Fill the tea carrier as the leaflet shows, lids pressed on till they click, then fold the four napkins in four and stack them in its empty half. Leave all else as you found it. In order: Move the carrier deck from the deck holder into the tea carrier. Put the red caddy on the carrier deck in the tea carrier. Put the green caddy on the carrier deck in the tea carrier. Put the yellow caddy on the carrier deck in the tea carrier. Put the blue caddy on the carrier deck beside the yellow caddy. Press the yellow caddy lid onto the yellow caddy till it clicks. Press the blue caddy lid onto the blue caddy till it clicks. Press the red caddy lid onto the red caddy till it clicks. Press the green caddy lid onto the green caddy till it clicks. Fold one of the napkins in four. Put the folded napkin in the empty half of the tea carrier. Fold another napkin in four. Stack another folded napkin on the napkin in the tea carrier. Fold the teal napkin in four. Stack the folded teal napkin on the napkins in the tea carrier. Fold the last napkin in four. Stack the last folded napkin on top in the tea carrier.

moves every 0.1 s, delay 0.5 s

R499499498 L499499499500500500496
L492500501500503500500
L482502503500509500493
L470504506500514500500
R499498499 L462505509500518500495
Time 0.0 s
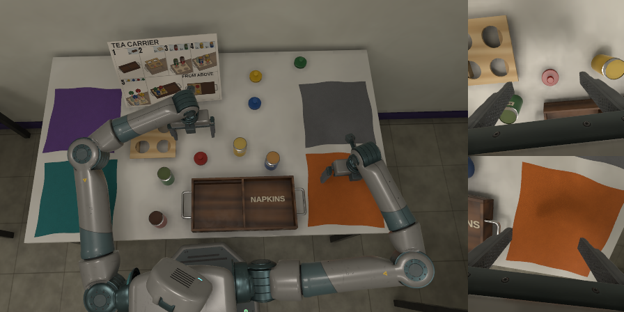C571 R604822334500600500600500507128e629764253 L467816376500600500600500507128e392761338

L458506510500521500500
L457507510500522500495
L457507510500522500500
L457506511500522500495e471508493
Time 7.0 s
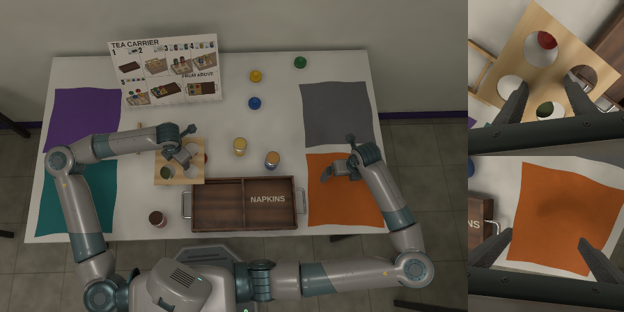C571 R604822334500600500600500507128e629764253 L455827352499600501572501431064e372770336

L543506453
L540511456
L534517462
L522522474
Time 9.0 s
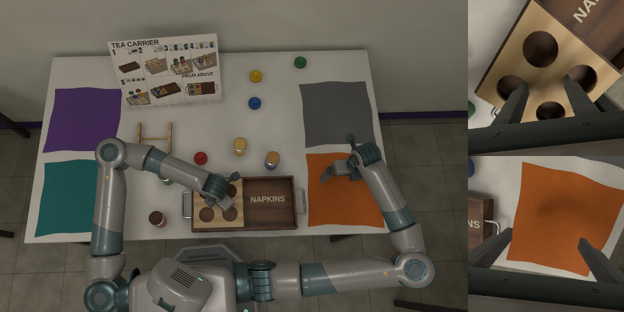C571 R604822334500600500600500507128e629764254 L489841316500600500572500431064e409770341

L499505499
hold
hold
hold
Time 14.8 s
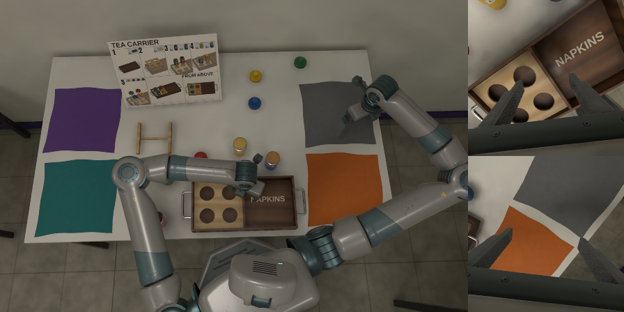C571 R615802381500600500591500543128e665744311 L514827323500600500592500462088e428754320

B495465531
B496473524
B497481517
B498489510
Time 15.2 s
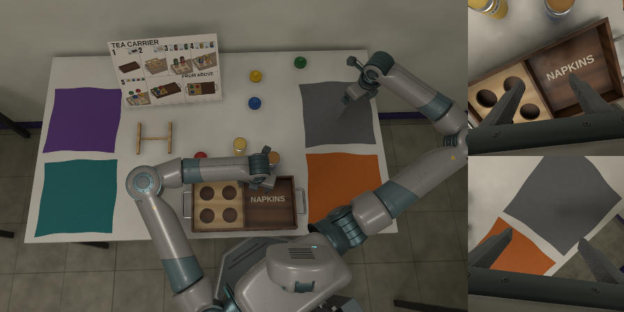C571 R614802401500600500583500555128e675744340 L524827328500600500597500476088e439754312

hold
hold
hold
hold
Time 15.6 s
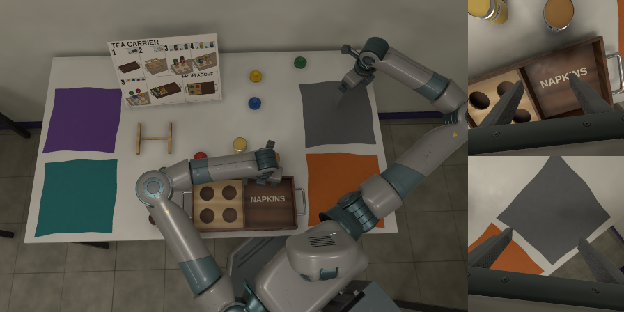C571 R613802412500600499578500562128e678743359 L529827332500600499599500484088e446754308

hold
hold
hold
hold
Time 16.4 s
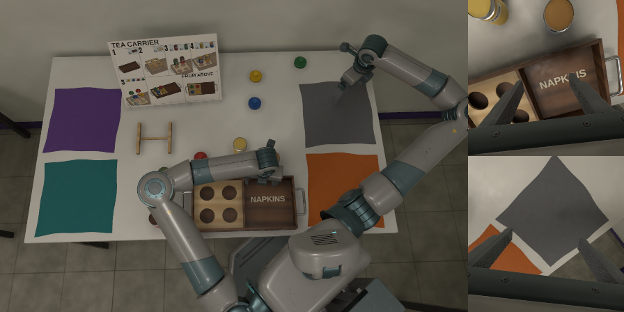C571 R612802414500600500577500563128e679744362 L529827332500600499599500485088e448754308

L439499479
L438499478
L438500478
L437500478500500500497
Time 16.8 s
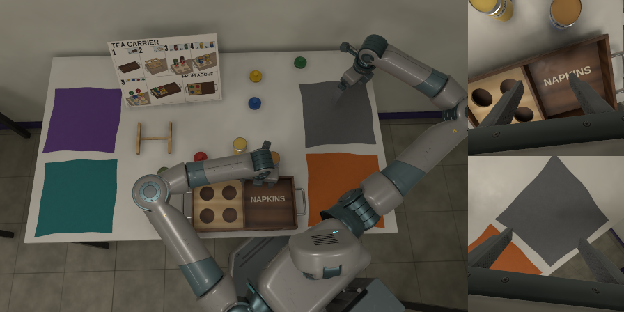C571 R612802414500600500577500563128e679744362 L524827330500600500599500485088e445754305

L437499478
L436499477
L437499477500500501500
L437499477e471503439
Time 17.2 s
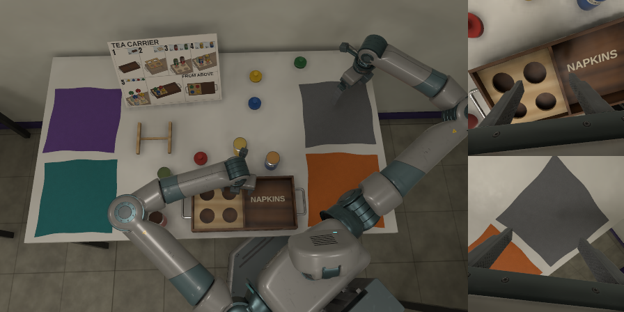C571 R612802413500600500577500563128e679744362 L504827324500600500599500485088e429755291

L437499478e475503439
L437499478e477504437
L437500478e482505440
L437499477
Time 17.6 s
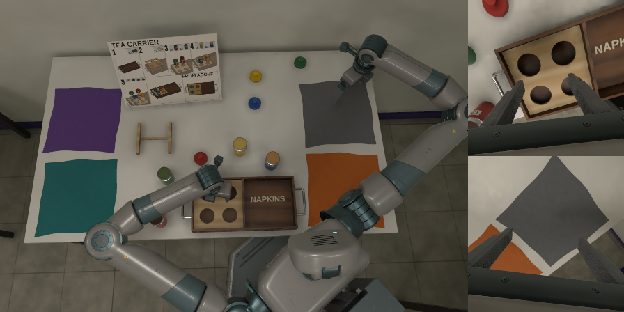C571 R612802413500600500577500563128e679744362 L484827318501600500599499485085e414758273

L437499477
L437499478
L441500479
L448500481
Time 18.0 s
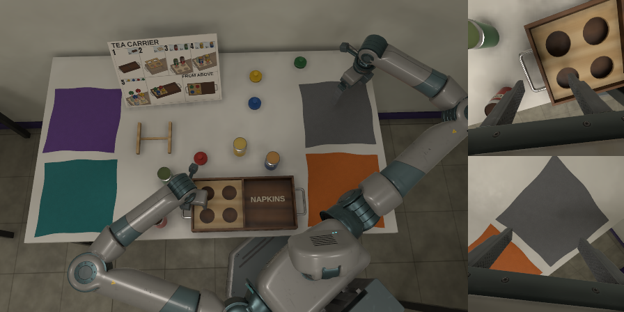C571 R612802414500600500577500563128e679744362 L464827311501600500599499485085e405759252

L464500486
L480499492
hold
hold
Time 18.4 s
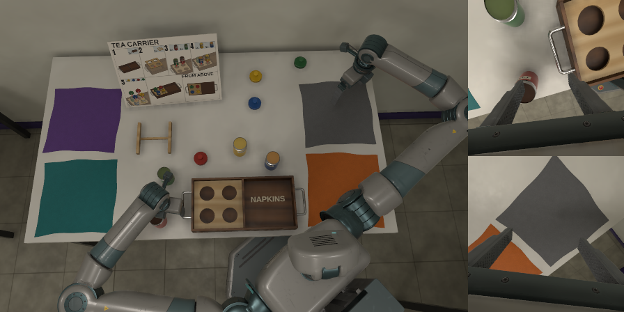C571 R612802413500600500577500563128e679744362 L443827305501600500599499485085e401761233

hold
hold
L500509499500500500497
L500519499500500500493
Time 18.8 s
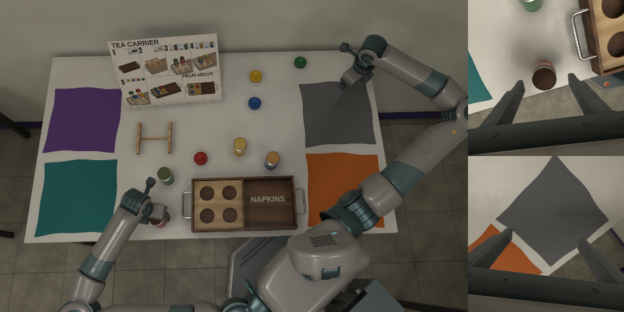C571 R612802413500600500577500563128e679744362 L432827301500600500599500485085e400763222

L500529499
L499534499500500500491e499515501
L500534498e499515500
L500531498e499513499
L500521498
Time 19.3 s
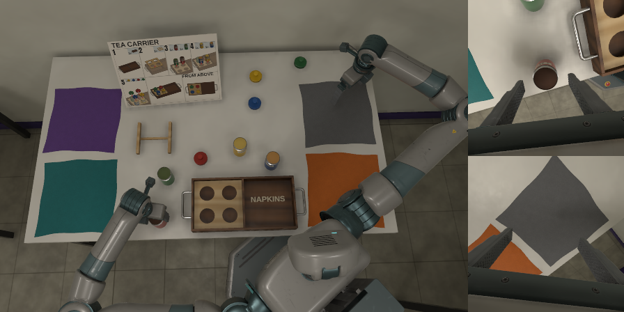C571 R612802413500600500577500563128e679744362 L432828301500600500599500485085e400763222

hold
hold
hold
hold
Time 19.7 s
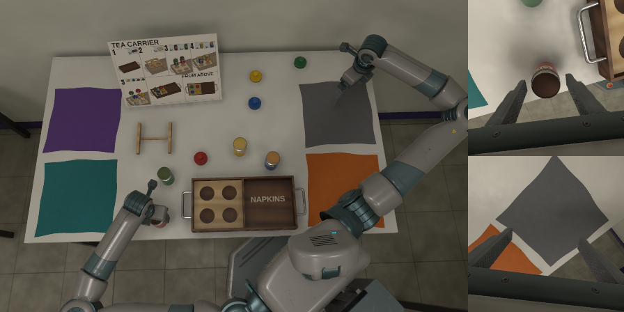C571 R612802414500600500577500563128e679744362 L432838301500600499599500485076e399768222

hold
hold
L500500499501500500493
hold
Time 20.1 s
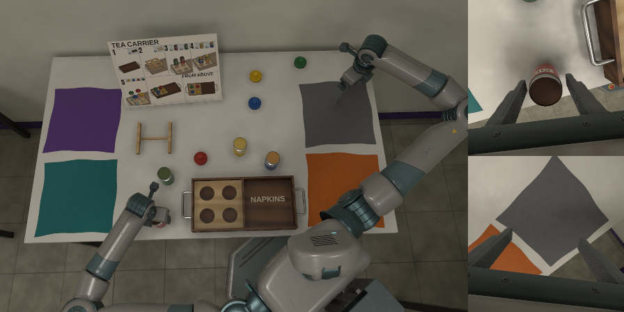C571 R612802413500600500577500563128e679744362 L432843301500600500599500485076e399770222

hold
L500499499500500500493
hold
L500499499500500500493
hold
L500499499500500500493
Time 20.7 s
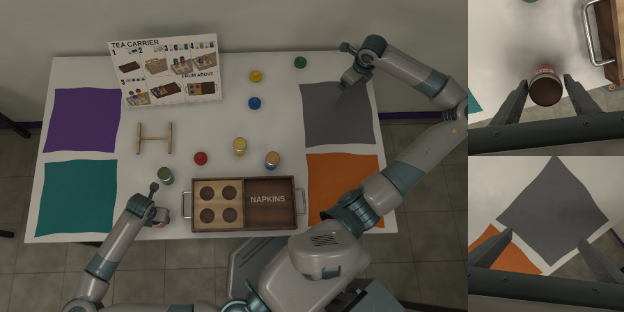C571 R612802413500600500577500563128e679744362 L432843301500600500599500485069e399770222

hold
hold
hold
hold
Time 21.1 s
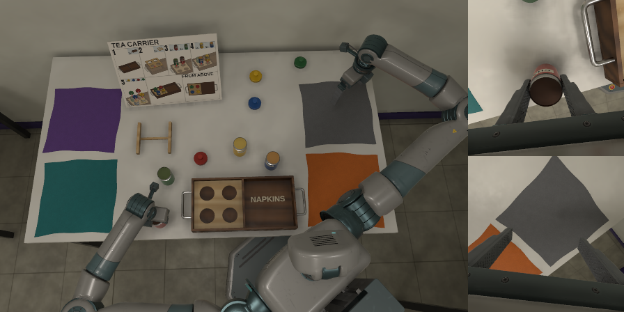C571 R612802414500600500577500563128e679744362 L432843301500600500599500485055e399770222

L500490499
L501480499
L501467499
L503459499
L512456503
L524459508
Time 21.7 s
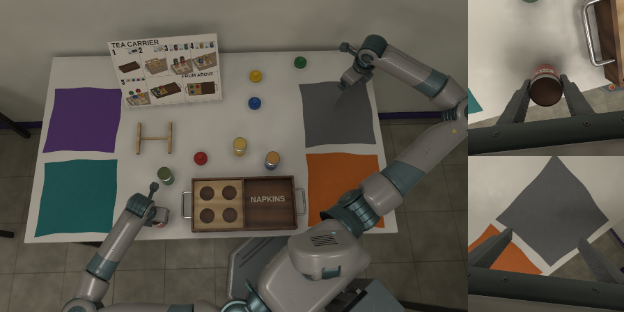C571 R612802413500600500577500563128e679744362 L432843301500600500599500485055e399770222

L538471513e504480533
L548483517e505484541
L555492520e507489549
L558496521e510491554
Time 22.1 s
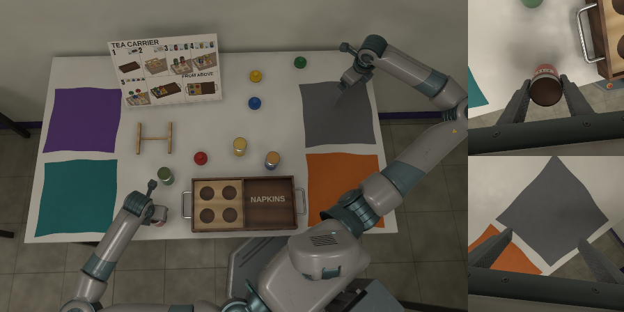C571 R612802413500600500577500563128e679744362 L432833301500600500599500485055e399766222

L559498521
L559499521
L559500521
L559499521
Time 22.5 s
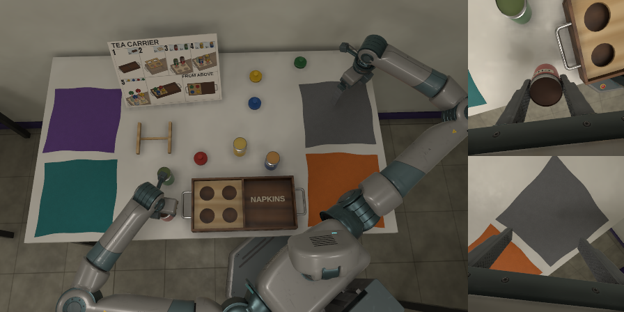C571 R612802413500600500577500563128e679744362 L444824305500600500599500485055e400760230

L560500520
L560499520
L559499520e533492558
L558500520
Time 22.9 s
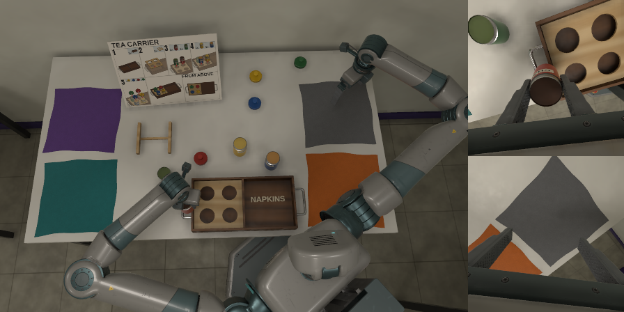C571 R612802414500600500577500563128e679744362 L463824313499600500599501485055e404757248

L552505518
L543511515
L528516509
L514518504
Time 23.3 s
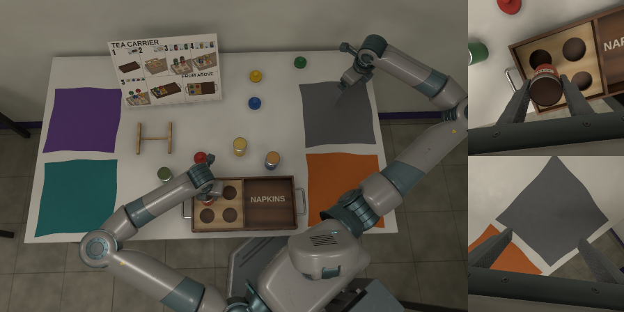C571 R612802414500600500577500563128e679744362 L482824320499600500599500485055e412755268

L505514501
hold
hold
hold
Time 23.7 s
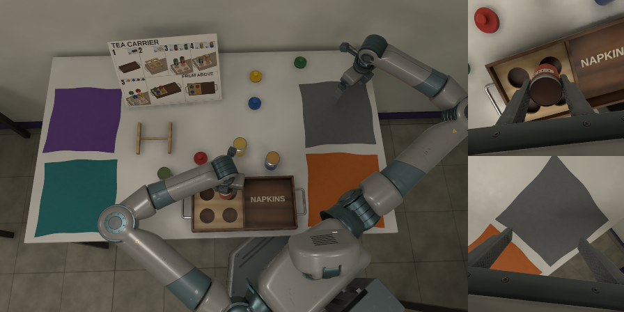C571 R612802414500600500577500563128e679744362 L498826326499600500599500485055e423754284

hold
hold
L499502498
L499505498
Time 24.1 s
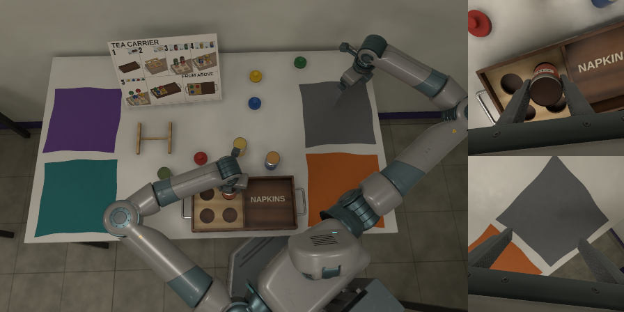C571 R612802413500600500577500563128e679744362 L500830327500600500599500485055e425757288

L499508498
L500509499
L500510499
L500510499
L500512499
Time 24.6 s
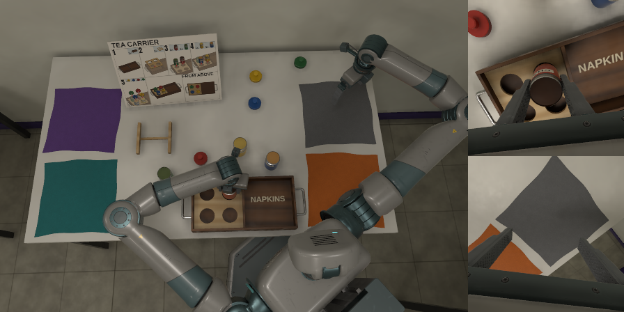C571 R612802414500600500577500563128e679744362 L500831327500600500599500485055e425758288

L500514498
L500516498
L500515499
L500510499
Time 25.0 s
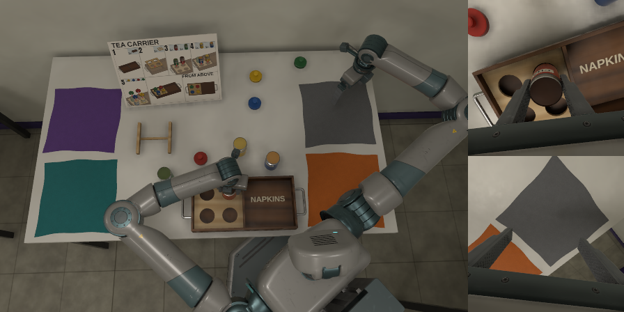C571 R612802414500600500577500563128e679744362 L500834327500600500599500485055e425760288

L500505499
hold
hold
L500501499500500500517
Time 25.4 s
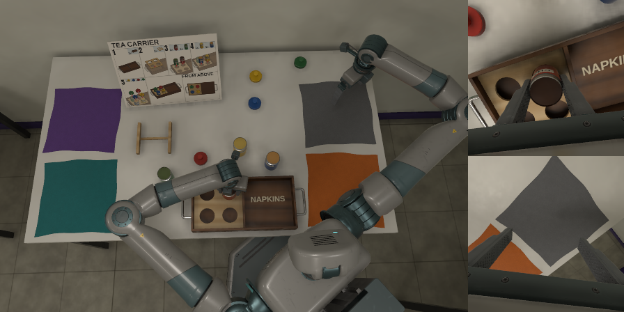C571 R612802414500600500577500563128e679744362 L500838327500600500599500485055e425763288

L500500499
hold
hold
hold
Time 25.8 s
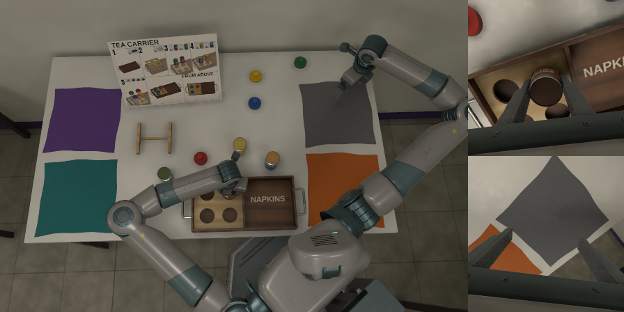C571 R612802413500600500577500563128e679744362 L500841327500600500599500485055e425765288

hold
L500489498
L499477499
L498463499
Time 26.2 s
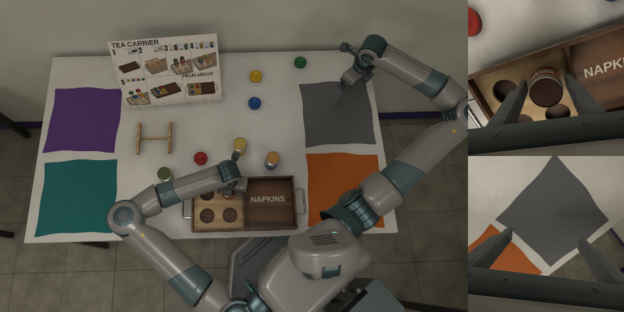C571 R612802414500600500577500563128e679744362 L500841327500600500599500485072e425765289

L494457500
L478462504
L461472509500500500503
L447484513e478493468
L439492515
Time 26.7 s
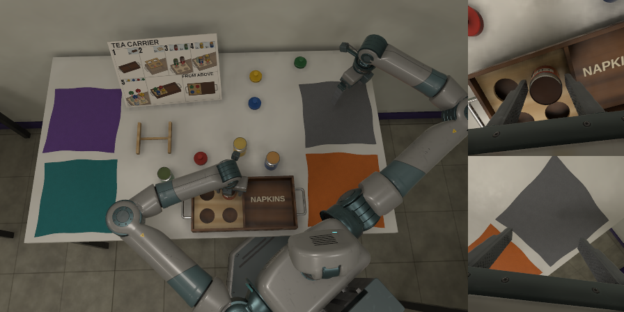C571 R612802414500600500577500563128e679744362 L500838327500600500599500485072e425763288

L435497515
L435498516
L434499516
L434499516501500501504
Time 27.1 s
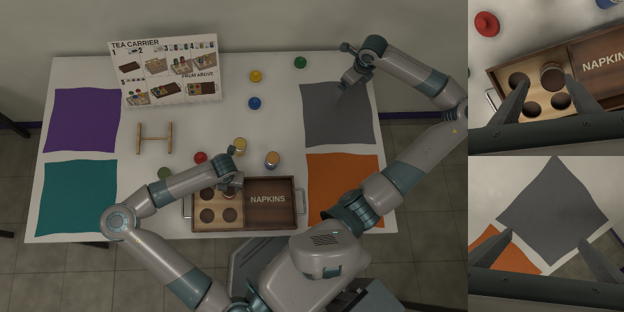C571 R612802414500600500577500563128e679744362 L495827328500600500599500485075e422756284

L434499516
L434500515
L436501515e493505487
L441505514e495506491
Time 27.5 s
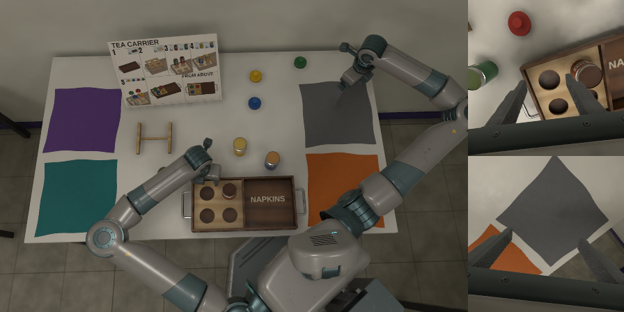C571 R612802414500600500577500563128e679744362 L475825334501600500599499485075e415756273

L456511510e497506495
L473518505
L488515502
L496509500
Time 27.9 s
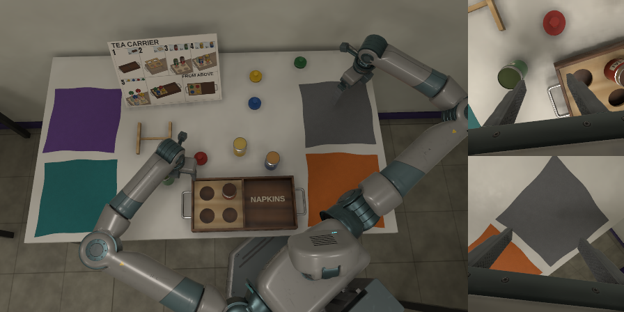C571 R612802414500600500577500563128e679744362 L454825339500600500599500485079e411759266

hold
hold
hold
L500507499
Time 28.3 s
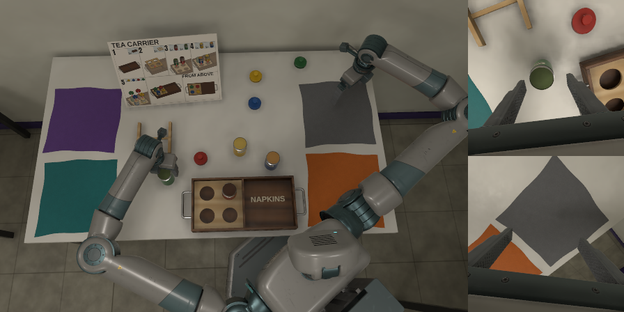C571 R612802414500600500577500563128e679744362 L438828343500600500599500485079e409761263

L500514499500500500497
L500523499
L500527499
L500528499
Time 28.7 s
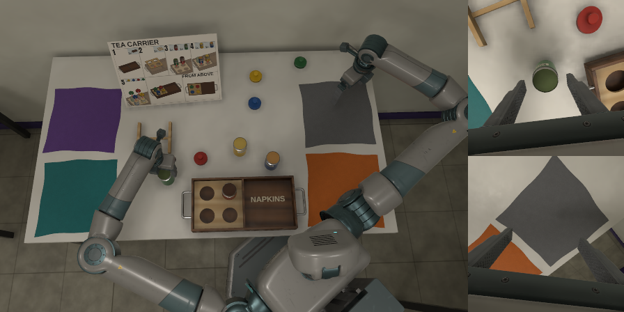C571 R612802414500600500577500563128e679744362 L437830344500600500599500485079e409762263

L500525498
L500517498
L500509498500500500497
hold
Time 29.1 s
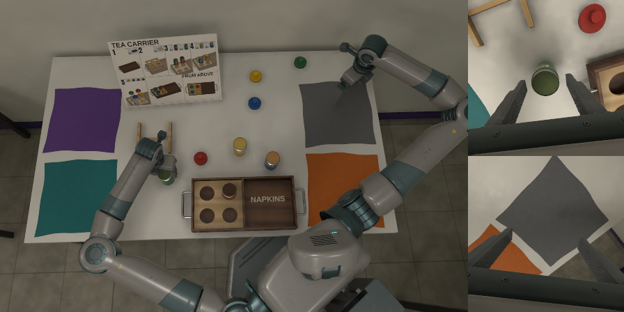C571 R612802414500600500577500563128e679744362 L437835344500600500599500485076e409764263

L500500499
hold
hold
hold
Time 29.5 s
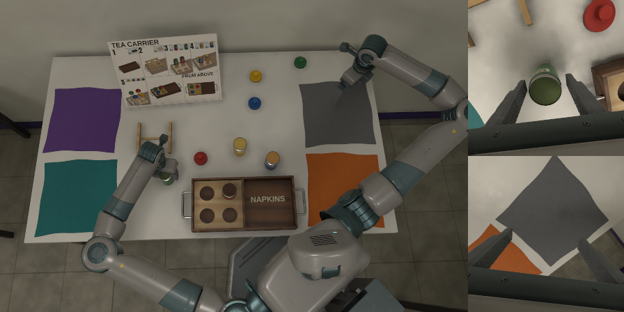C571 R612802414500600500577500563128e679744362 L437843344500600500599500485076e409769264

hold
L500499499500500500493
hold
L500499499501500500493
hold
L500499498500500500493
L500499498
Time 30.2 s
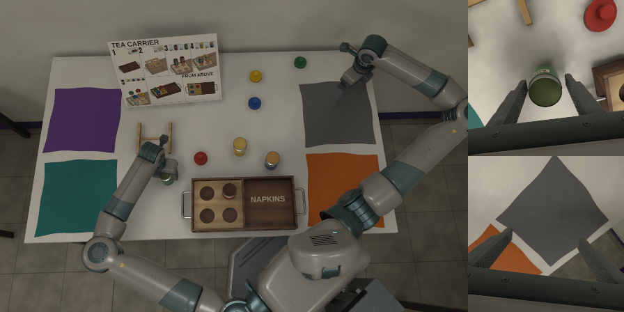C571 R612802414500600500577500563128e679744362 L437843344500600500599500485073e409770264

L500499499500500500493
L500499499
hold
L500499498500500500504
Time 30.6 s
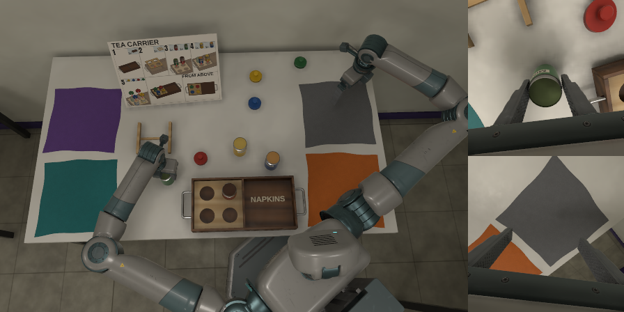C571 R612802414500600500577500563128e679744362 L437843344500600500599500485059e409770263

hold
hold
L500499499
hold
hold
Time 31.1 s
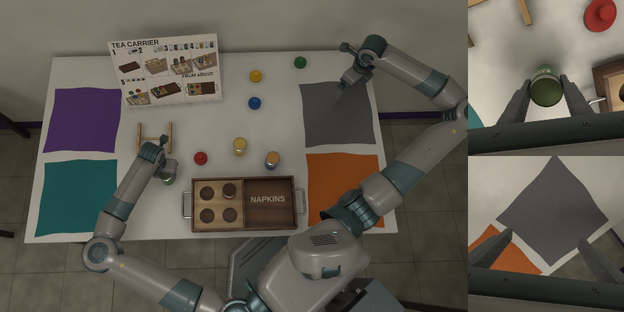C571 R612802414500600500577500563128e679744362 L437843344500600500599500485054e409770264

L500489499
L500478499
L500464499e501480500
L503457497e502475501
L513455493
L525460488
L539472482
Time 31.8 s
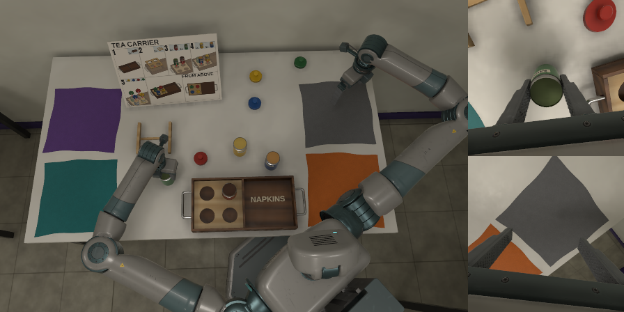C571 R612802414500600500577500563128e679744362 L437842344500600500599500485054e409770264

L550484477
L557493474
L559497473e506494511
L560499473e507493513
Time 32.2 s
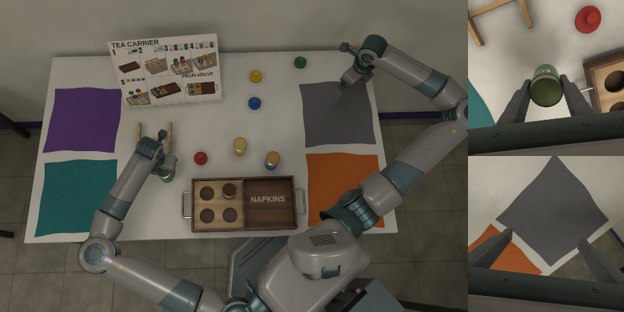C571 R612802414500600500577500563128e679744362 L439829343500600500599500485054e409762263

L559500473e509495517
L553506476e509500518
L543512480e508505517
L528518486e505509512
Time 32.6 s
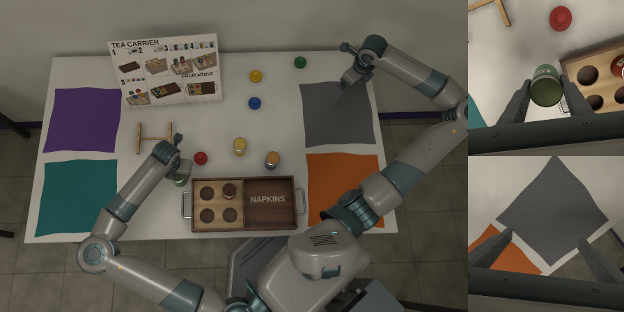C571 R612802414500600500577500563128e679744362 L455824336499600500599501485054e410758264

L514520492
L505515496
hold
hold
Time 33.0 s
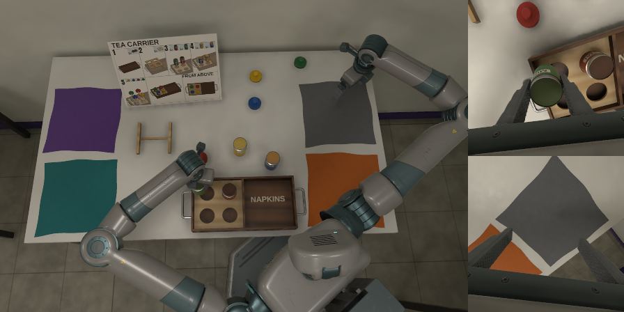C571 R612802414500600500577500563128e679744362 L473825329499600500599501485054e412756268

L501500499
hold
hold
L499503499
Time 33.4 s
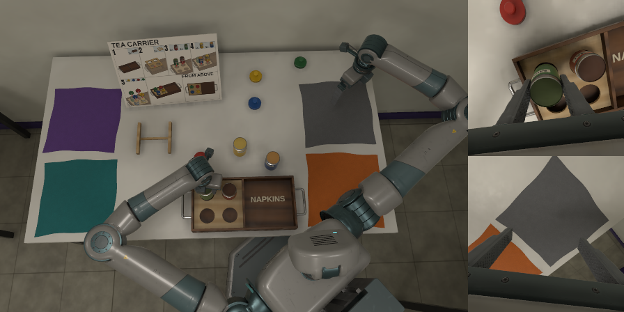C571 R612802414500600500577500563128e679744362 L478831326500600500599500485054e413759271

L499506499
L499509499
L499511499
L500513499
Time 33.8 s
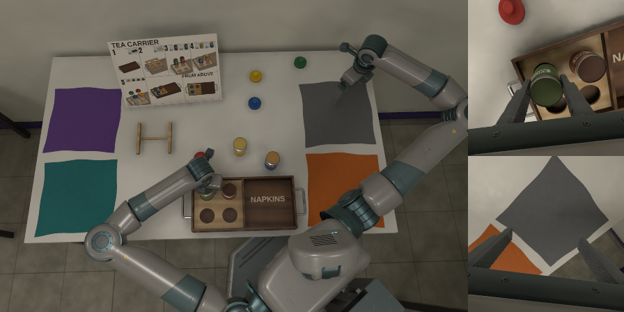C571 R612802414500600500577500563128e679744362 L478831326500600500599500485054e414760271

L500516499
L500517499
L500517499
L500512499
